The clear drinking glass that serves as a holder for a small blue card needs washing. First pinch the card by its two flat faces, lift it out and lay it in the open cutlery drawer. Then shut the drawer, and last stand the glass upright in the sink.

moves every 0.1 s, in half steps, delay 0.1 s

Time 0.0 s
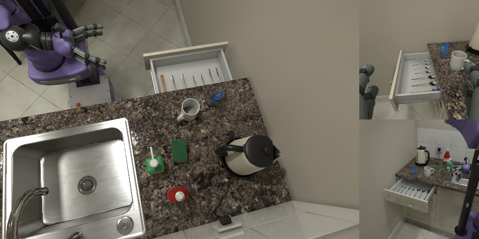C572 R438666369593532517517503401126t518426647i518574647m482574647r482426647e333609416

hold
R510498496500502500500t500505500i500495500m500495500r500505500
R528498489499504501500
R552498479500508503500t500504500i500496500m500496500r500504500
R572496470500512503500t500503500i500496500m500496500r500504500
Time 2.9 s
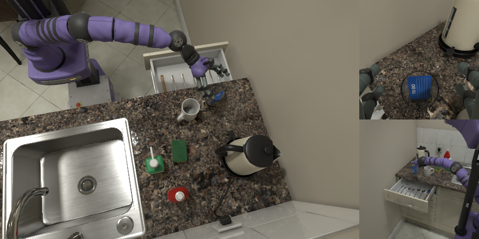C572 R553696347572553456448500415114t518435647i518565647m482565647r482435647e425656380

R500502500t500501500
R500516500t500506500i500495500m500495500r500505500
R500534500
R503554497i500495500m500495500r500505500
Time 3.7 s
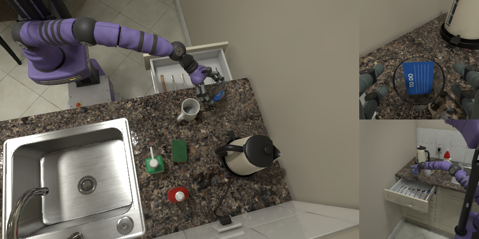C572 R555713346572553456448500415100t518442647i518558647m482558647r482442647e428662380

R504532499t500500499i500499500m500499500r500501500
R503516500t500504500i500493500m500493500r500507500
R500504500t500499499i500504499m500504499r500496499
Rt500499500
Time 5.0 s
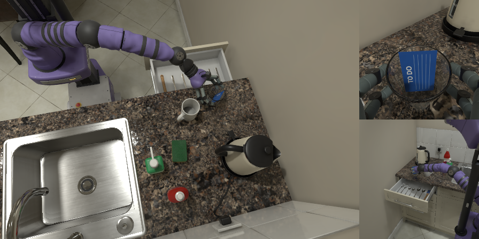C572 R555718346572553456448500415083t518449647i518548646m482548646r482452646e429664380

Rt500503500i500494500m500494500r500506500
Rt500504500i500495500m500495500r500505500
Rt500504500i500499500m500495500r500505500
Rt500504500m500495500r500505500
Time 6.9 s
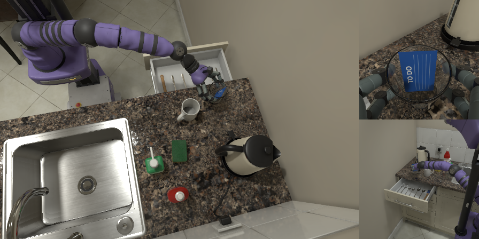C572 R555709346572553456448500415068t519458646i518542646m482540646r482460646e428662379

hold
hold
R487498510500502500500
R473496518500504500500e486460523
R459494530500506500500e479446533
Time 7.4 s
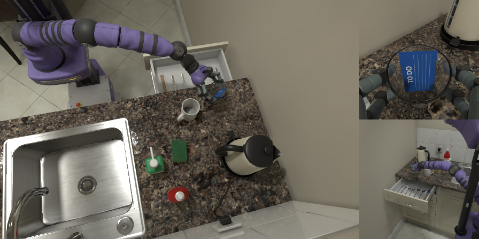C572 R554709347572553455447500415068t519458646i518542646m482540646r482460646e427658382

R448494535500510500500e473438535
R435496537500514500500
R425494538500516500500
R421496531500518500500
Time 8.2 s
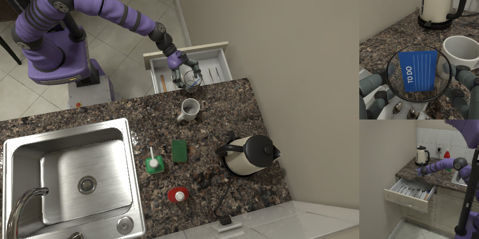C572 R523708358559552438427501431068t519458646i518542646m482540646r482460646e412634397

R426500486500528503500
R432502478500530500500
R436502473500530500500
R445504468501530501500
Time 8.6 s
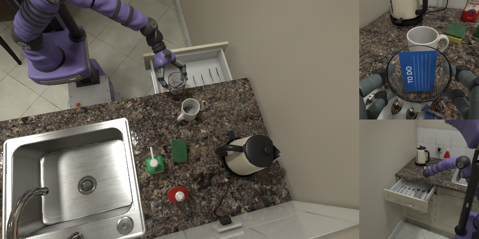C572 R507708354544553427414501449068t519458646i518542646m482540646r482460646e409631398

R449506461501532501500
R457508452499530501500
R465508448500530500500
R469508446500528500500e514516491
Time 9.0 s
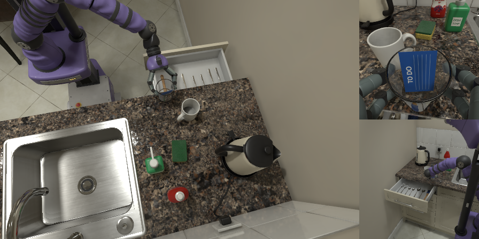C572 R496710345526553419405500470068t519458646i518542646m482540646r482460646e410632396

R473510451500524500500e516516493
R480512463500518500500
R486518472500514500500
R493520484499508501500
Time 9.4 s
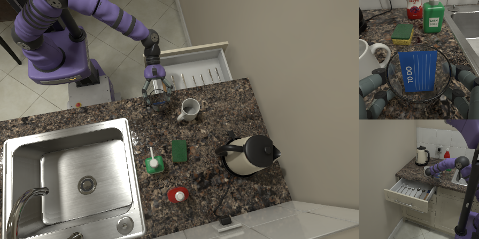C572 R490713335512553416401500486068t519458646i518542646m482540646r482460646e413635394

R497520494
R497518500
R499512501
hold
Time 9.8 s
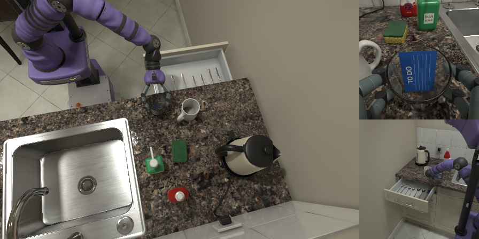C572 R489717334510553416401500488068t519458646i518542646m482540646r482460646e415637394

hold
R500500500t500518498i500473495m500473495r500527495
Rt500506499i500491499m500491499r500509499
Rt500499500i500501500m500501500r500499500
Rt500499500i500501500m500501500r500499500
R500498503t500499500i500501500m500501500r500499500
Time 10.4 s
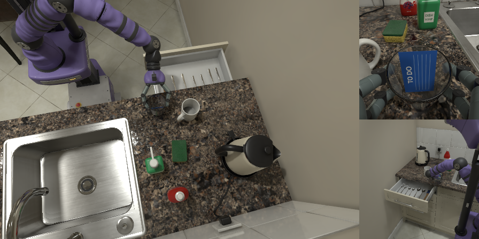C572 R489718333510553416401500488072t519456646i518544646m482542646r482458646e415637394

R499494501t500498500i500501500m500502500r500498500
R499482501501496499500t500495500i500505500m500506500r500494500
R499468499501490499500t500489500i500512500m500512500r500488500
R497458500503484500500t500490500m500512500r500488500
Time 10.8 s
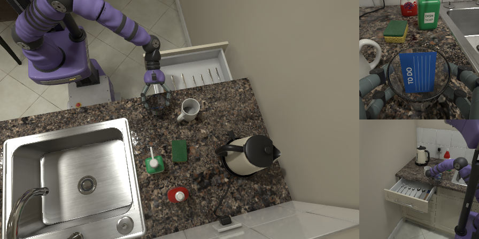C572 R489715334512553416401500486079t519452646i518547647m482546646r482454646e412634394

R497454500504478501500
R496452499504474501500r500496500
R496452499504470501500
R496454499504470501500
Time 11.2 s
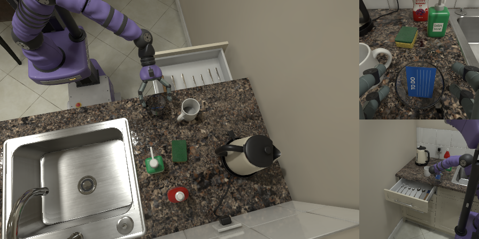C572 R489705334526556421405500469097t519444646i518556646m482556646r482444646e401625392

R496458499504472501500
R499468499504478501500
R499476499503484503500
R500488500501492501500
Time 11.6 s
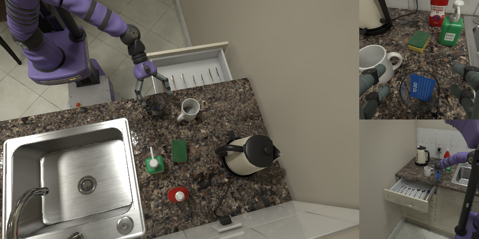C572 R489697333539558429413500451097t519444646i518557646m482556646r482444646e392620391

hold
hold
hold
R499498499501492501500t500505500i500497500m500496500r500503500
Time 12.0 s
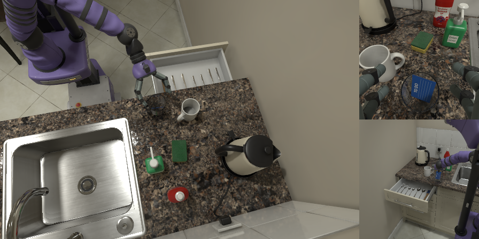C572 R489696334541559430414500449097t519444646i518557646m482556646r482444646e391619391

R500496497501484501500t500511500i500491500m500491500r500509500
R500492494503478503500t500513500i500488500m500487500r500512500
R503492494506472503500i500488500m500487500r500512500
R501492493507466504500i500488500m500487500r500512500
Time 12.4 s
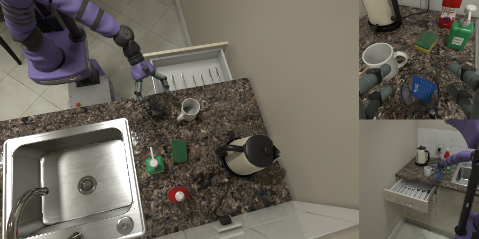C572 R489695333549561437421499438076t519455646i518547646m482546646r482453646e387617389

R500490492506464506500t500502500i500488500m500488500r500512500
R501490493506464506500t500504500i500488500m500488500r500512500
R501492493504464504500t500508500i500490500m500495500r500510500
R503492492503462506500t500512500i500495500m500495500r500505500
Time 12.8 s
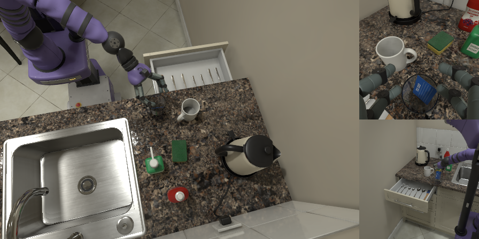C572 R490694332561565455440500420057t519460646i518533647m482532646r482467647e380616382

R503492492503462506500t500502501i500497500r500503500
R503494492503462506500t500508499i500486497m500484497r500514497
R503494492503462508500t500503500i500498500m500499500r500502500
R504494493503462508500t500507499i500493499m500494499r500507499
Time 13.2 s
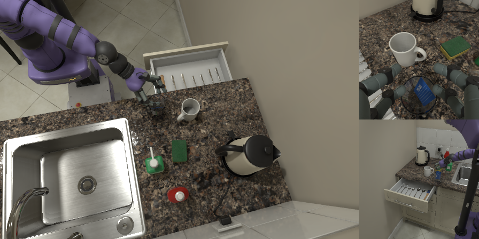C572 R491692331568569475465500406038t519470646i518523645m482522645r482477645e372620363

R504494493501462507500t500501500i500505501m500506501r500494501e471554398
R504492493500462506500t500500501
R503494492500464506500i500505501m500505501r500495501
R504496496501466507500
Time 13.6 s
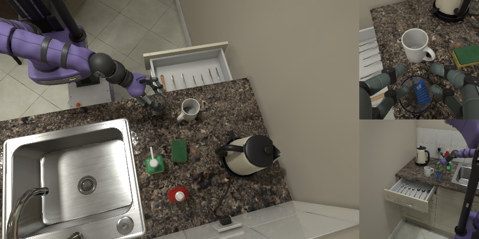C572 R492691330568573494493499400038t519472647i518526646m482526646r482473646e368632344

R504496496501470504500
R504498496500476503500
R501500499500484503500
R501500501
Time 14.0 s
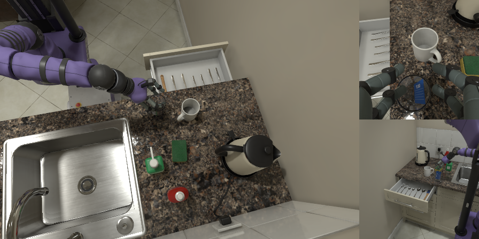C572 R492690329565575509513500401040t519472647i518528647m482528646r482472647e369641335

hold
R500500500500500500500
R500500500
R500502500t500504500i500497500m500497500r500503500
R500512497t500506500i500495500m500495500r500505500
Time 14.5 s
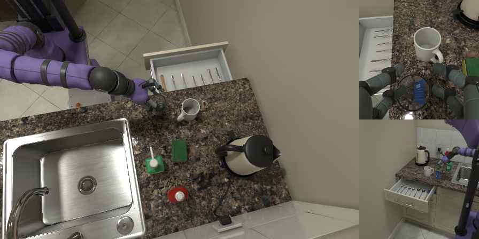C572 R492691329564576510515500401040t519472647i518528647m482528646r482472647e370642335

R501526496t500506500i500495500r500505500
R501534496500498500500t500505500i500495500m500495500r500505500
R500536497t500502500i500499500m500499500r500501500
R500532497t500507498i500491498m500491498r500509498
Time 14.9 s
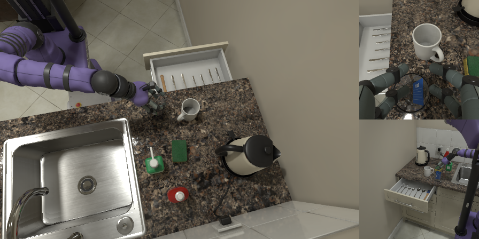C572 R493697328564576510516500401027t519479647i518522647m482522646r482478647e370644333

R500528500t500501500i500498500m500498500r500502500
R499522501t500504499i500494499m500495499r500506499
R499516501t500498501i500502501m500502501r500498501
R500510500
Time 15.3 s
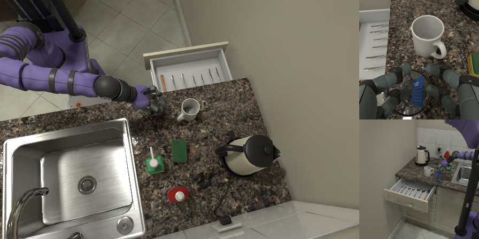C572 R492702328564576510516500401018t519483646i518517646m482518646r482483646e370646332

R500508500m500502501
R500506503t500499500r500499500
R499506504
R499506507
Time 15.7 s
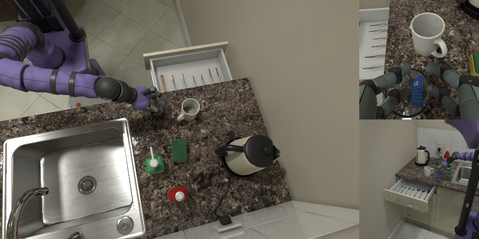C572 R493703328565575510516500401023t519481647i518519647m482520646r482481647e370646331

R499508507
R497508508
R499504507
R499502507
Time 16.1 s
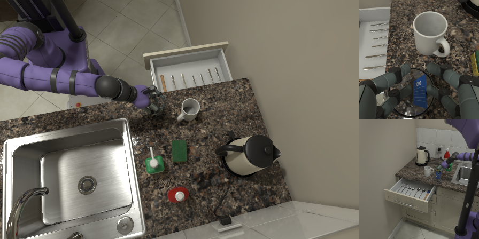C572 R492704330565576510516500401023t519481647i518519647m482518646r482481646e370646332

R500502508
R497502508
R497502508
R499504507
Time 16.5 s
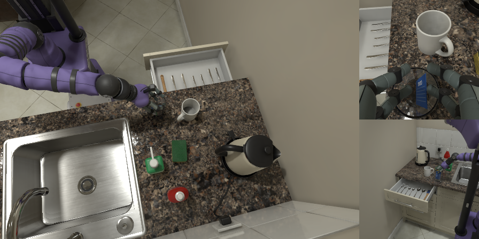C572 R492705332564576510516500401023t519481647i518519647m482519647r482481646e369645332

R499506504
R500504503
hold
hold
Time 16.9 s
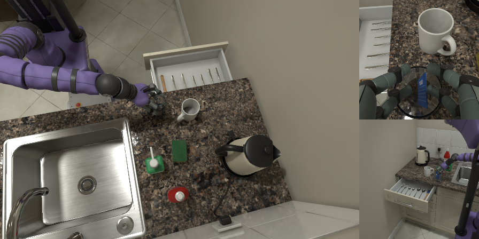C572 R492706332564576510516500401023t519481647i518519647m482519647r482481646e370645332

R500500500
Rt500505500i500495500m500495500r500505500
R499500501
R499502501t500505500i500495500m500495500r500505500
Rt500505500i500495500m500495500r500505500
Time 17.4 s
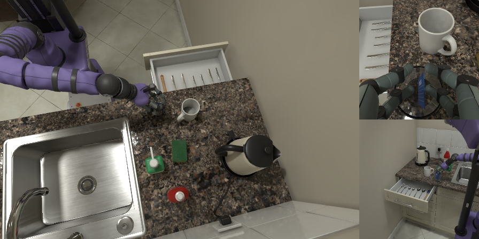C572 R492706332564576510516500401014t519485647i518515647m482515647r482485647e369645332

R501502501t500505500i500495500m500495500r500505500
R500502503t500505500i500495500m500495500r500505500
Rt500505500i500495500m500494500r500505500
Rt500505500i500495500m500494500r500505500
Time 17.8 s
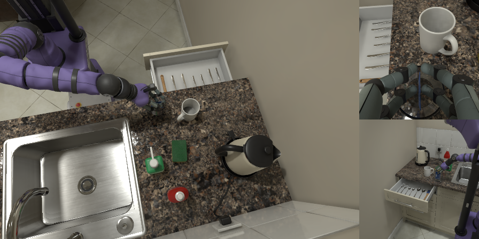C572 R492707333564576510516500401002t519492647i518509647m482509647r482491647e370645332

R500490500t500504500i500495500m500495500r500505500
R500472500500502500500t500502499i500496498m500496498r500504498
R499450499500504500500t500505497i500491495m500491495r500509495
R499428499500508500500t500502498i500496497m500495497r500505497
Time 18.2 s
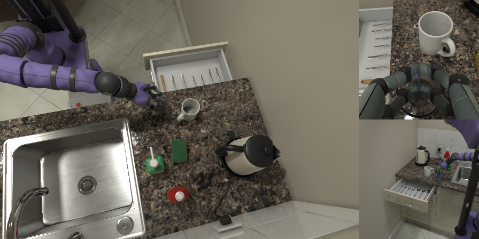C572 R492701333565576509514500401000t519494647i518506646m482507647r482492647e369643334

R501414499500512500500r500504498
R501414501500512500500
R501428501500508500500e500468531
R500450500500506500500e500480520
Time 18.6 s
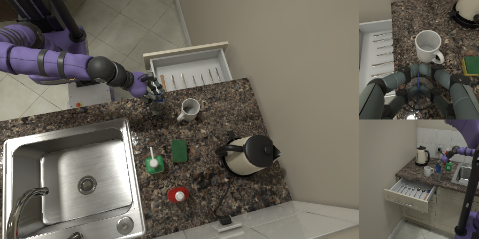C572 R492683332565576504507500400000t519494646i518507646m482507647r482492646e368635340

R500472500500504500500e499496504
R499490499e499502499
R499498499e499500499
hold
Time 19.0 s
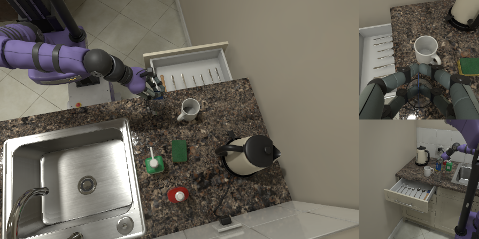C572 R492680332565576503505500400000t519494646i518507646m482507647r482492646e368635341

hold
hold
R511500514503504500500
R523500531507506499500
R537500551508510497500
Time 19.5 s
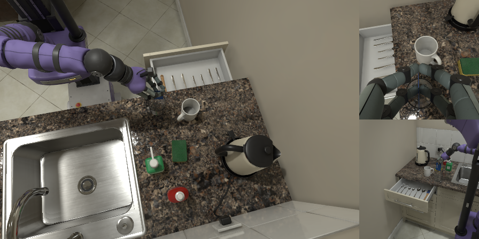C572 R493680334565575503503502400000t519494646i518507646m482507647r482492646e370634342

R545500562511514497500
R555498575516514496500
R560498579517516494500
R558500580516518496500
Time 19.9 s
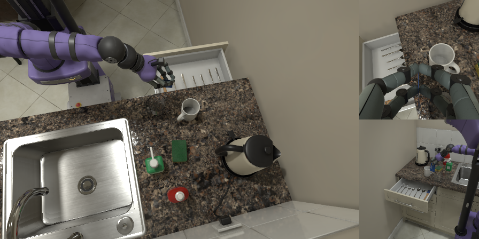C572 R505680348568573504493512401000t519494646i518507646m482507647r482492646e380633349

R558500583516516496500
R558506580517516494500
R558514578518518496500
R555522580518518496500e551502554
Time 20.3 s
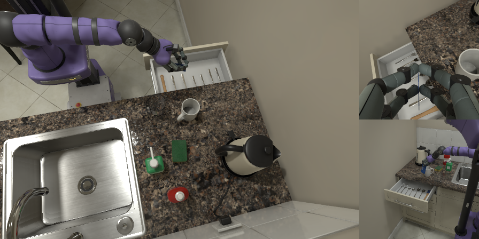C572 R518681366571570504481525405000t519494646i518507646m482507647r482492646e392633358

R554532579517518494500
R550542575517518494500
R545552571517518494500
R543558568517516494500
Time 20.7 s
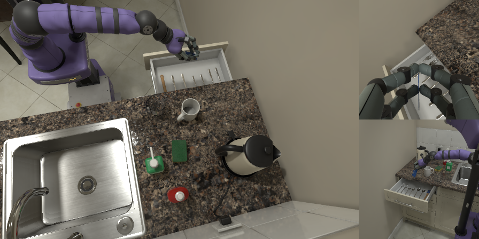C572 R530689383574567504469539413000t519494646i518507646m482507647r482492646e404635370

R540562568517516494500
R540564565517518494500
R538566561516516496500
R533570552514514497500
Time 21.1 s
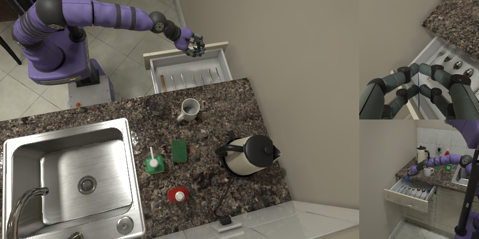C572 R540703398577564503461551423000t519494646i518507646m482507647r482492646e414639383

R526578542511512497500e538528569
R518580532508508497500e534528568
R511582520504504499500
R506584506501502499500
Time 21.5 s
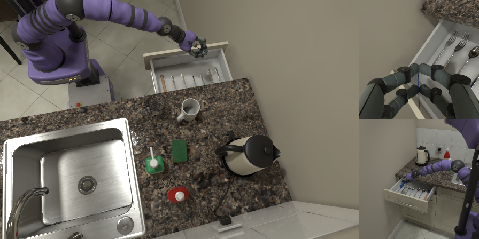C572 R545720406578562502457557430000t519494646i518507646m482507647r482492646e422646397

R501584501
R499582501
R500578500
R500566500
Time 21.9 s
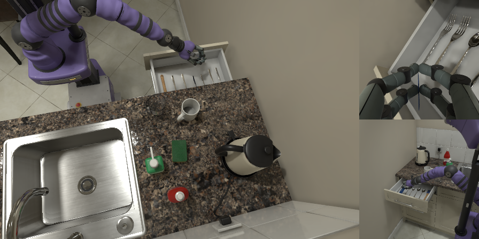C572 R545739407578562502457557431000t519494646i518507646m482507647r482492646e428655409

R499552499
R493540490507502496500
R489534480513502493500
R486530477514500491500e508518497
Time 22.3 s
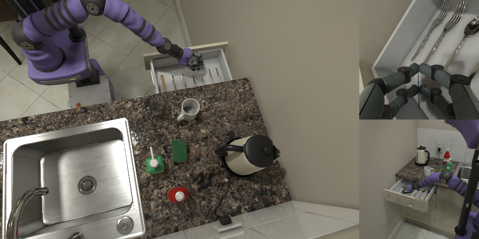C572 R545750405580560504457561433000t519494646i518507646m482507647r482492646e430661415

R487528479516500490500
R490526482513500493500
R491522486508500494500
R493514493
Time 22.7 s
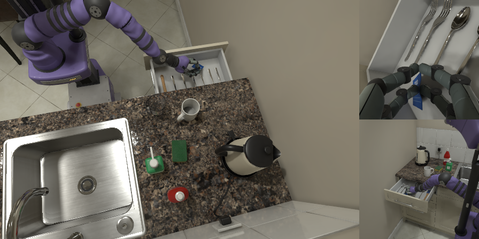C572 R542756401583554510461570439000t519494646i518507646m482507647r482492646e432665413

R499506499
hold
hold
R499500499
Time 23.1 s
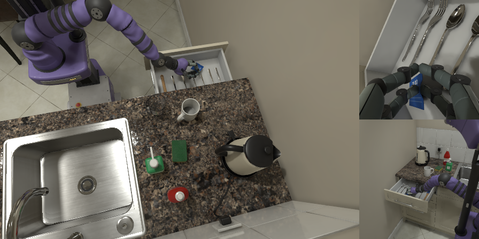C572 R542757401584554510462571440000t519494646i518507646m482507647r482492646e433666413

Rt500499500i500500499m500499499r500501499
R496502496t500494500i500505500m500505499r500496500
R496502493t500491500i500509501m500509500r500492500
R494498489t500492500m500509500r500492500
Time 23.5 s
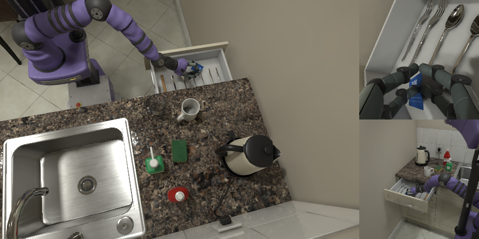C572 R541758400584554510462570440003t519490646i518509646m482510646r482490646e433666413

R491494486i500506501m500505501
R489488483
R486480480i500501500
R490464484
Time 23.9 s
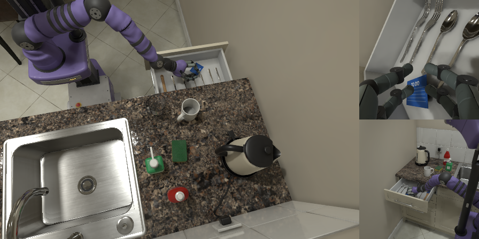C572 R539756397584554510462570440017t519484646i518516647m482516647r482483646e431662411

R494450492
R497440500490494504500
R497434506480488509500
R497428508476484510500
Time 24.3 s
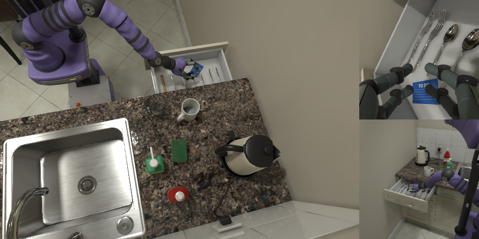C572 R538745396582556510462567436017t519484646i518516647m482516647r482483646e426652408

R499428510476484513500
R499438507479488510500e474460463
R500454503484492504500e482474482
R500478506492494503500e491488492
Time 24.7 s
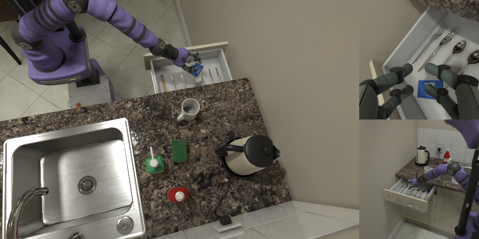C572 R537730397577563508465552422017t519484646i518516647m482516647r482483646e421644401

hold
hold
hold
hold
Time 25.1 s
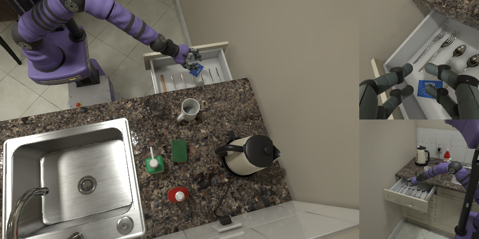C572 R538729397576564508466550420017t519484646i518516647m482516647r482483646e420643401

R496494513496496501500
R493488530493490501500
R489484548489482503500
R486484559484478504500
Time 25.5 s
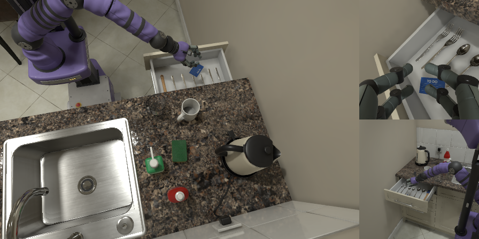C572 R536727403575566510472545415017t519484646i518516647m482516647r482483646e419642405

R485488575480474506500
R485492581479472504500
R486496582479472504500
R486498579479472504500
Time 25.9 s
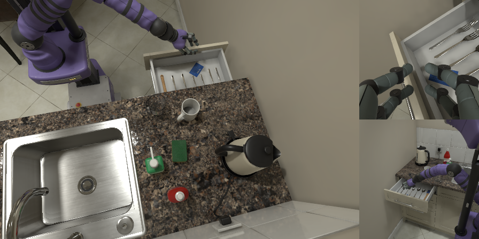C572 R533725420570570514489530405017t519484646i518516647m482516647r482483646e417640418

R486500582480472506500
R486498582480472506500
R486500582477472506500
R487506581477472506500
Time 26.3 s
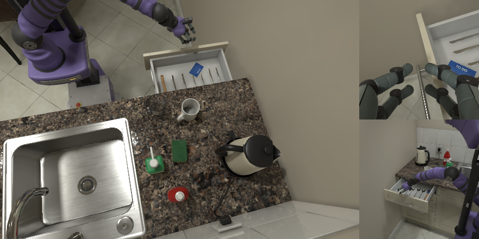C572 R530725439563576517509514401017t519484646i518516647m482516647r482483646e415642430

R487520581480472506500
R487538575482474504500
R490566558486480503500
R493586538492486503500
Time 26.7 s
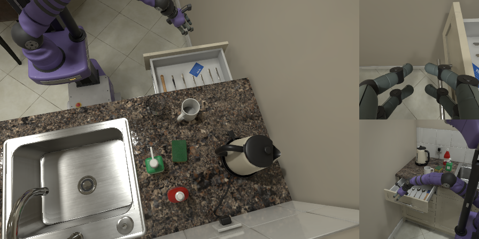C572 R527734455557580517527501404017t519484646i518516647m482516647r482483646e416649439

R496596516
R499592504
R500574497
R501552493
